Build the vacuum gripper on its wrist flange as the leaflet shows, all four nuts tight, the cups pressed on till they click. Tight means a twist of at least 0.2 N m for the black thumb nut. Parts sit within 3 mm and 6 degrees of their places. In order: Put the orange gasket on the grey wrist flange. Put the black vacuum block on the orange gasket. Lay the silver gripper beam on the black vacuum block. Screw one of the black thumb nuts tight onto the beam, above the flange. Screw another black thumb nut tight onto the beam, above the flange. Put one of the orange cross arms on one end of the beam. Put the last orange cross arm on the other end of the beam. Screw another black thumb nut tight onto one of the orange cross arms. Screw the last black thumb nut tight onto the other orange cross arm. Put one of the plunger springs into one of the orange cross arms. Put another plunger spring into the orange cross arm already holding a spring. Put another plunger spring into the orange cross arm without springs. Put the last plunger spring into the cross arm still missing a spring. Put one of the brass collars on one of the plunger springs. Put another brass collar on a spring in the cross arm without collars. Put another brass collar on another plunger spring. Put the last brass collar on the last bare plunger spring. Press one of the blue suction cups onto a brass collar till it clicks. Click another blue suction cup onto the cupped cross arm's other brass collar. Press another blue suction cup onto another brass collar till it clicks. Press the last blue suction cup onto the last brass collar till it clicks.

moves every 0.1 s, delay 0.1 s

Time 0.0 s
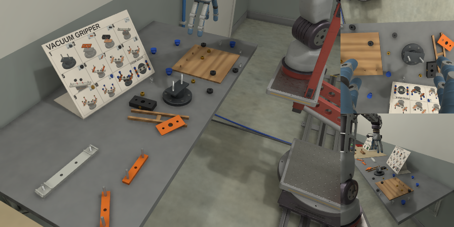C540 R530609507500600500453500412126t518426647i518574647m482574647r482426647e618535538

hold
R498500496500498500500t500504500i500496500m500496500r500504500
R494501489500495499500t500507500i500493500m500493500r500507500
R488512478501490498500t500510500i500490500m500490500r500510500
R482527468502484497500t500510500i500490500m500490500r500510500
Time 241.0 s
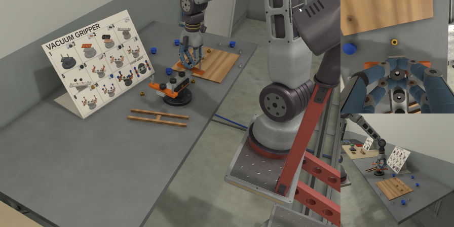C540 R519655515500600500580500441000t519493646i518507646m482507646r482493646e567535458

R500487500500465500500t500495501i500506501m500506501r500495501
R500496500500451500500i500503501
R500500500500444500500m500501500
R500500500500443500500
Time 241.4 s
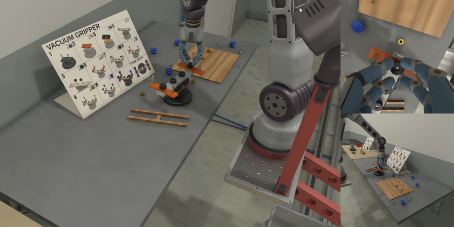C540 R519651515500600500600500493009t519488647i518513647m482513647r482488647e569534456

R500500500500443500500
R500500500500442500500
R500500500500442500500
R500500500500443500500
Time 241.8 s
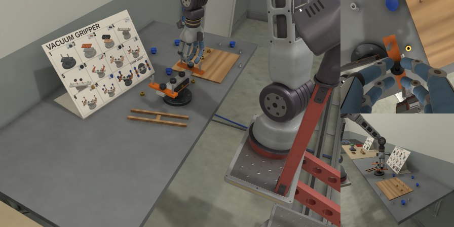C540 R519651515500600500579500562010t519487647i518513647m482512646r482487647e569534456

R500500500500443500500
R500500500500443500500
R500500500500443500500
R500500500500443500500
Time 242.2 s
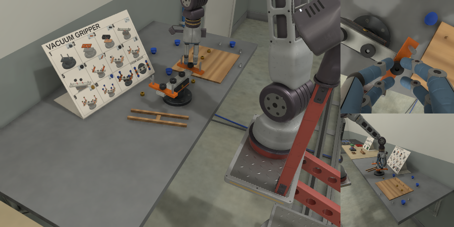C540 R519651515500600500497500600010t519487647i518513647m482512646r482487647e569534456

R500500500500442500500
R500500500500442499500
R500500500500443499500
R500500500500443500500
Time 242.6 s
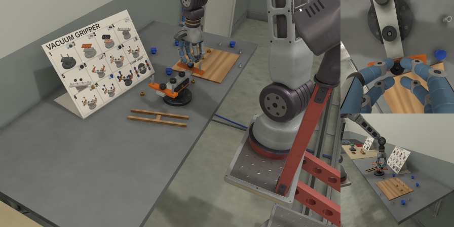C540 R519651515500600500430500572010t519487647i518513647m482512646r482487647e569534456

R500500500500443500500
R500500500500443500500
R500500500500442500500
R500500500500442500500
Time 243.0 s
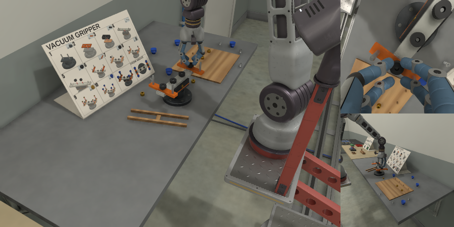C540 R519651515500600500401500486010t519487647i518513647m482512646r482487647e569534456

R500500500500443500500
R500500500500443500500
R500500500500443500500
R500502500500445499500
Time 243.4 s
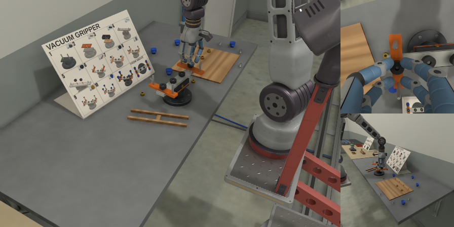C540 R519651515499600500444499417010t519487647i518513647m482512646r482487647e569534456

R500509500500456499500
R500514500500470500500
R500511500500485500500
R500504500500495500500
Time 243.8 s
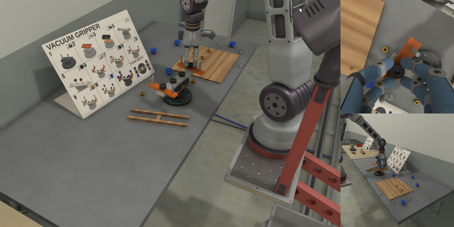C540 R519655515500600500498500400010t519487647i518513647m482512646r482487647e567534458

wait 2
Rt500502500i500498500m500499500r500502500
R500500500500502500500t500505500i500494500m500495500r500505500
R500500500500504500500
R500500500500510500500t500505500i500494500m500495500r500506500
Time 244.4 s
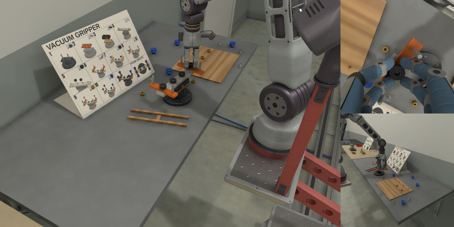C540 R519655515500600500498500400006t519489647i518511647m482511647r482489647e567535458

R500500500500529500500t500505500i500499499m500495500r500505500
R500500500501549500500t500504498i500493497m500495498r500506497
R500500500501559500500t500509495i500485493m500487493r500513493
R500500500500560500500t500514492i500477488m500479488r500520488
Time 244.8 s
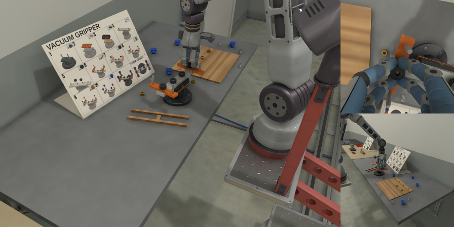C540 R519655515500600500469500405000t519493647i518508647m482508647r482493647e567535458

R500500500500560501500t499516491i500477487m500477487r500522487
R500500500500561501500t499515492i500478488m500478488r500521488
R500499500500561500500
R500499501500561500500
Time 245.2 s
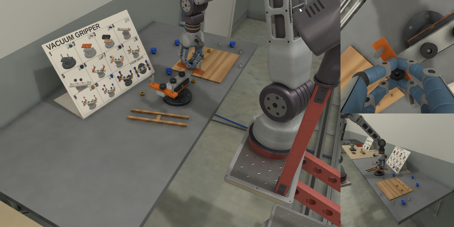C540 R519656515500600500404500473000t519496645i518503645m482506646r482495645e567535458

R500500500500560500500
R500499500500560500500
R500499500500561500500
R500500500500561500500
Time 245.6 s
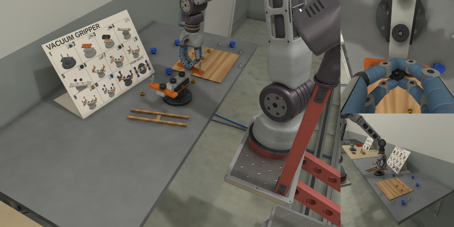C540 R519656515500600500418500558000t519497645i518503645m482506646r482495645e567535458

R500500500500561501500
R500499500500561501500
R500499500500560500500
R500500500500560500500
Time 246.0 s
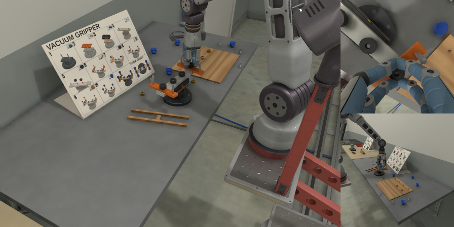C540 R519656515500600500482500598000t519496645i518503645m482506646r482495645e567535458

R500499500500561500500
R500499500500561500500
R499500500500561500500
R499500500500560500500
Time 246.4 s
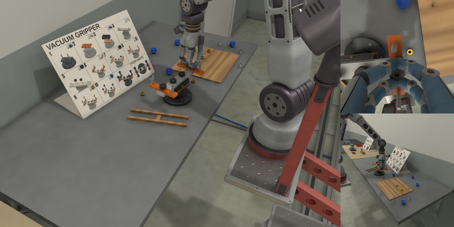C540 R520656515500600499573500568000t519497645i518503645m482506646r482495645e567535458

R499500500500560500500
R500499500500561500500r500518490
R500499500500561500500
R500499500500557500500
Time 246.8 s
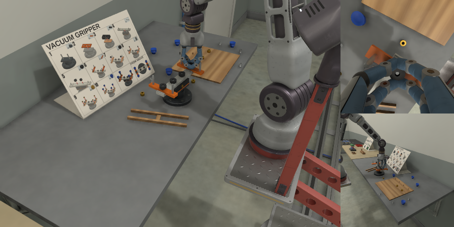C540 R519656515500600499600500498000t519497645i518503645m482504645r482498644e567535458

R500499500500536500500
R500499500500514500500
hold
Rt500508496i500487493m500487493r500512493
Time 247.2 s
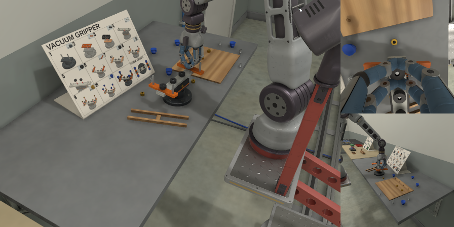C540 R519656515500600499578500437000t519497645i518502645m482503645r482498645e567535458

Rm500488494r500512494
R500499500500499500500t499504498i500493496m500492496r500507496
R500498500500497500500t499497500i500502499m500502500r500497500
R500491500500490500500t499492501i500509501m500508501r500491501
R500485500500480500500t499491502i500510502m500510502r500490502
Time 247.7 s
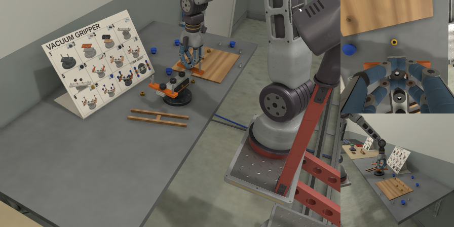C540 R520656515500600499579500439000t519496645i518503645m482504645r482497645e567535458

R500486500500465500500t499492502i500509502m500509502r500491502
R499495501500451500500t500497501i500504501m500504501r500496501
R500500500500444500500i500501500m500501500r500499500
R500501500500442500500t500501500m500499500
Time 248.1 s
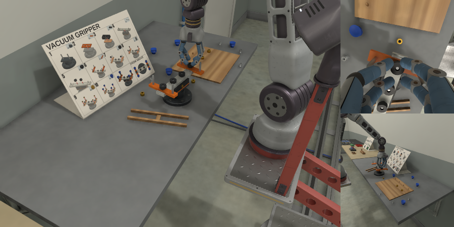C540 R519651515500600500598500482010t518487647i518513647m482513647r482487647e569534456

R500500500500442500500
R500500500500442500500
R500500500500442500500
R500500500500442500500
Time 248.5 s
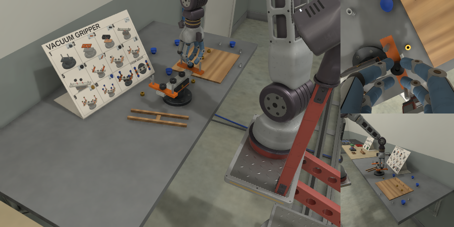C540 R519651515500600500578500562009t518487647i518513647m482513647r482487647e569534456

R500500500500442500500
R500500500500442500500
R500500500500442500500
R500500500500442500500
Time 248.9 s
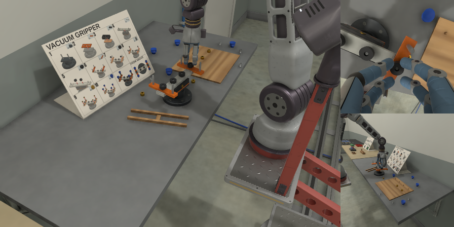C540 R519651515500600500505500600009t518488647i518513647m482512647r482487647e569534456

R500500500500443500500
R500500500500443500500
R500500500500442500500
R500500500500442500500
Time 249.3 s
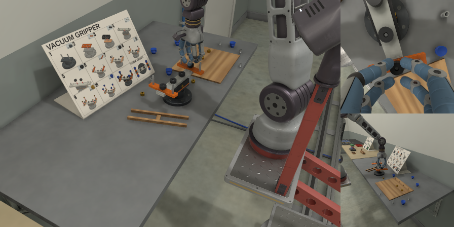C540 R519651515500600500429500570009t518488647i518513647m482512647r482487647e569534456

R500500500500442500500
R500500500500442500500
R500500500500442500500
R500502500500445500500
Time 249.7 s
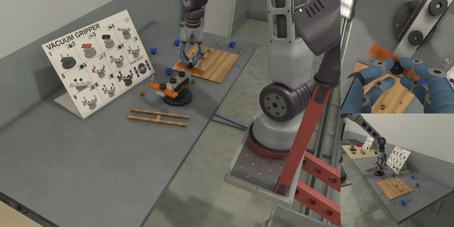C540 R519651515500600500400500504009t518488647i518513647m482512647r482487647e569534456

R500509500500456499500
R500514500500470499500
R500511500500484500500
hold
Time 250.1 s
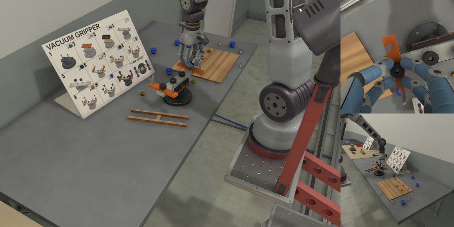C540 R519654515500600499422500438009t518488647i518513647m482512647r482487647e567535458

hold
hold
R500500500500501500500t500504500i500496500m500496500r500504500
R500500500500502500500t500505500i500495500m500494500r500505500
R500500500500504500500t500506500i500495500r500505500
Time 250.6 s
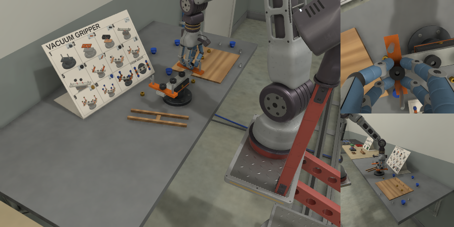C540 R519656515500600500427500431008t518488647i518512647m482512647r482488647e567535458

R500500500500510500500t500506500i500494500m500494500r500505500
R500500500500526500500t500503498i500496498m500496498r500504498
R500500500500542500500t500507496i500490495m500490495r500509495
R500500500500550500500t500511494i500486492m500484491r500514492
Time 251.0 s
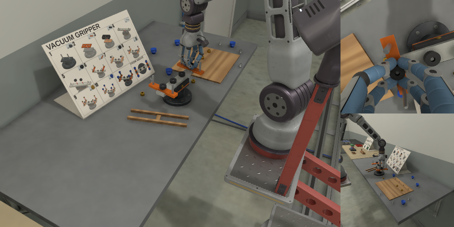C540 R519656515500600500416500446000t518492648i518508647m482508648r482493647e567535458

R500500500500551500500t500513494i500484492m500483491r500515492
R500500500501552500500i500486493r500514493
R500499500501552500500t500509496
R500499500500552500500t500510495i500487494m500484492r500513494
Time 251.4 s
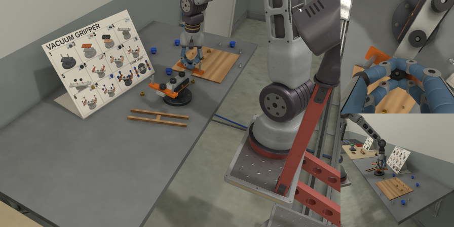C540 R519656515500600500401500517000t519495646i518503644m482505645r482497644e567535458

R500499500500552500500t500513494i500485493m500481491r500515493
R500499500500552500500t499515492i500483491m500478489r500517491
R500499500500549501500t499517491i500483490m500476487r500517490
R500500499500531500500i500483490r500517490
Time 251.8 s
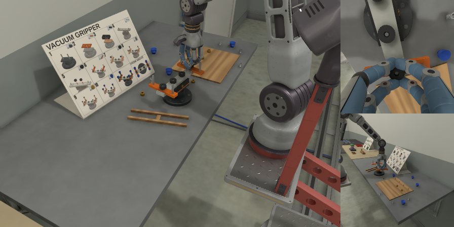C540 R519656515500600500440500580000t519494646i518501644m482507647r482499644e567535458

R500499500500512500500t500515492i500486492m500478488r500514492
Rt500517491i500484491m500475486r500515491
hold
R500500500500504500500
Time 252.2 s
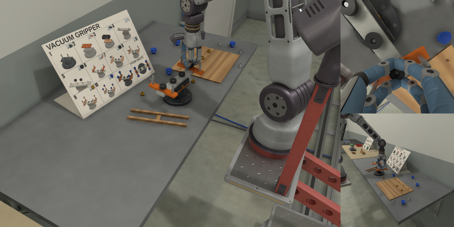C540 R519656515500600500464500593000t519492647i518500644m482507647r482501643e567535458

R500500500500523500500
R500499500500541500500
R500499500500532500500r500514492
R500500500500513500500
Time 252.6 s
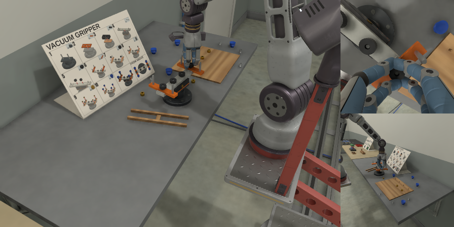C540 R519656515500600500493500600000t519492647i518499643m482509648r482502643e567535458

Ri500486492
hold
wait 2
R500500499500514500500
R500500499500524500500
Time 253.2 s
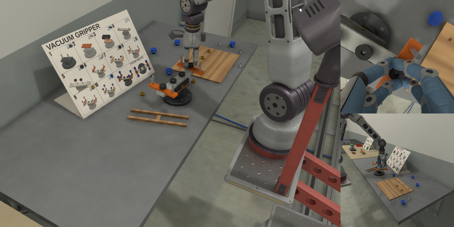C540 R519656515500600500504500600000t519490648i518499643m482510648r482502642e567535458

R500500500500519500500
hold
hold
hold
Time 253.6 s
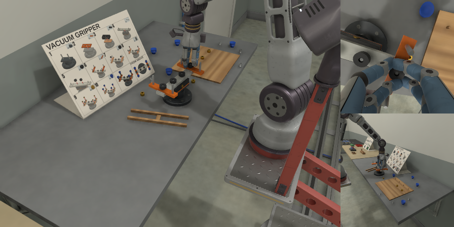C540 R519656515500600500526500597000t519490648i518498643m482510648r482502642e567535458

hold
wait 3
R500501500500483500500t499518491i500489493m500474486r500510494
R500501500500465500500t499510495i500498498m500485492r500501499
R499501499500457500500t499500498i500509502m500498497r500490503
